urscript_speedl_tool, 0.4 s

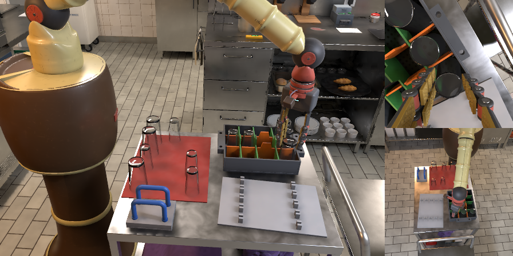R 306 589 849, 0 100 0, 82 0 -57, 44. Base. Camera 699, 0 54 84, 100 0 0

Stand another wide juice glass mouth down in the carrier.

speedl(in_tool([-0.001, 0.001, -0.013, 0.00, 0.00, 0.00]), a=5)
rq_move(184)
set_base([0.000, 0.000, 0.000])
